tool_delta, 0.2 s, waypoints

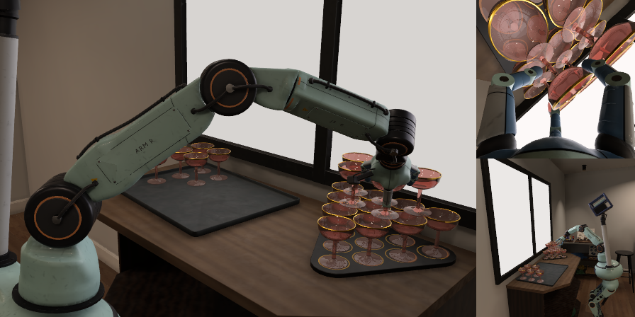R 368 387 1093, 21 71 68, 21 -71 67, 79, tips 0 -32 147, 47 27 148, -49 28 148. Base. Camera 581, 0 28 96, 100 -2 0

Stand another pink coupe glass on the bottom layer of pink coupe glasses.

R500499500500500500503t500500500i506503499m494503499 B500500500
